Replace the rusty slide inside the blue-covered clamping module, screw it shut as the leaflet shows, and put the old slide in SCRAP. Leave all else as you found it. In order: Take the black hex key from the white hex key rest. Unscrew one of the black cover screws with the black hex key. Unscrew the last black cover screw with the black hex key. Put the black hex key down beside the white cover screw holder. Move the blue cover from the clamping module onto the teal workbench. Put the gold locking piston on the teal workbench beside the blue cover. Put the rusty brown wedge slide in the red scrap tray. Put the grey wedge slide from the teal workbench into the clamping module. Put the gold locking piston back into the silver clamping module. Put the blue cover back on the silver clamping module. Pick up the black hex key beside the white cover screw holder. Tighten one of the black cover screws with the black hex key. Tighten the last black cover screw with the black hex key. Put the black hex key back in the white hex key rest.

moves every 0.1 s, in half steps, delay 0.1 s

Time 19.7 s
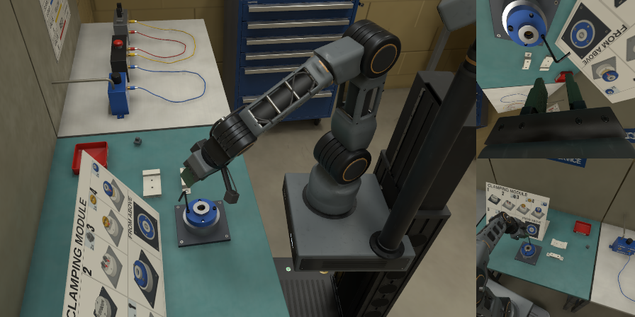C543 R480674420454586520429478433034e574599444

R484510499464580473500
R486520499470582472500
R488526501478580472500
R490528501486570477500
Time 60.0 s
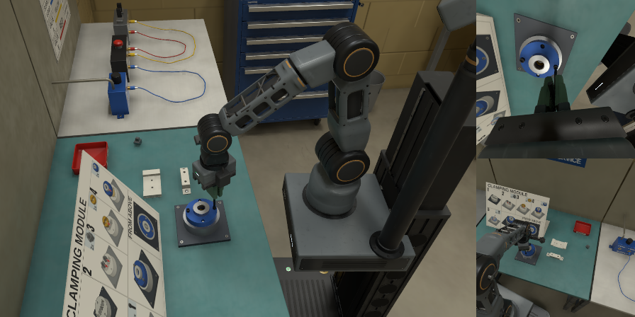C543 R493694425499600500574501567005e563600442

R500502500500380500500
R500500500500388500500
R500494500500430500500
R500486500500482500500
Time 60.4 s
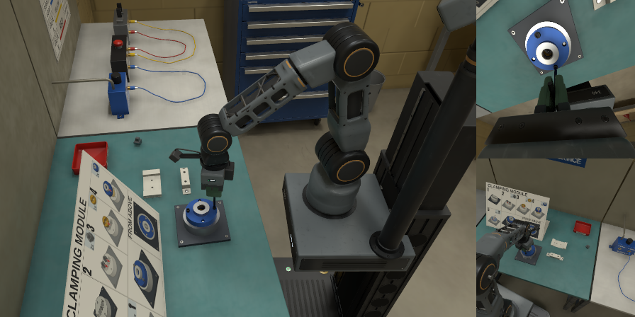C543 R493694425499600500501500600005e563600442

R500486500500546500500
R498494502500594500500
R498500502500614500500
R500502500500616500500
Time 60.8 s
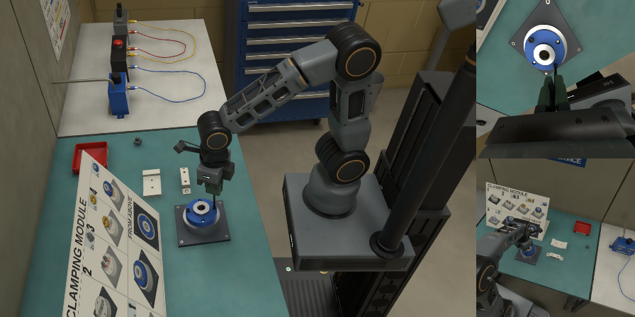C543 R493692426499600500541501591005e564600443

R502500500502620500500
R502500500502620500500
R500500500500618500500
R500500500500618500500
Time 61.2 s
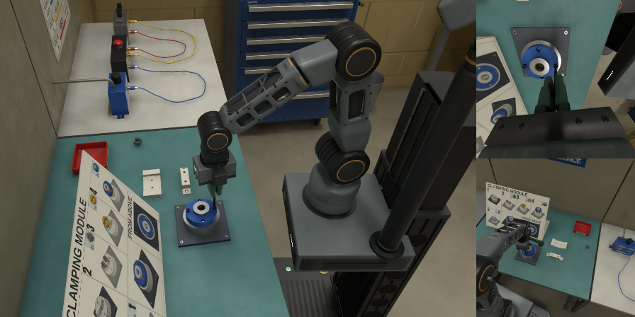C543 R493693426499600500596501526005e564600443

R500500500500620500500
R500500500500620500500
R502500500500620500500
R500500500500618500500
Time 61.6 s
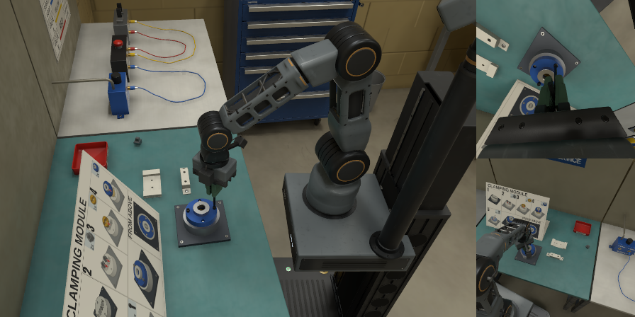C543 R493693426499600500581500442005e564600443

R500500498502618500500
R500500498502620500500
R500500500500620500500
R500498500500618502500
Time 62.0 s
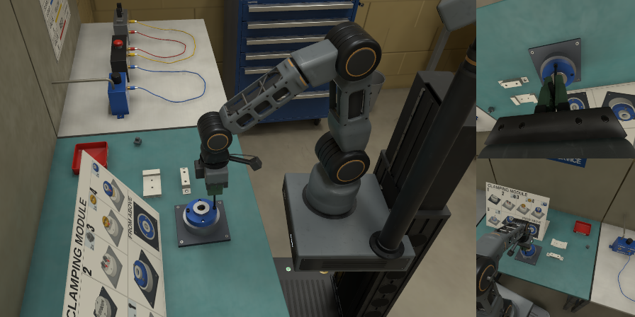C543 R493693425500600500507500400005e564600443

R500500500500618502500
R500500500500620500500
R500500500500620500500
R498500500500618500500
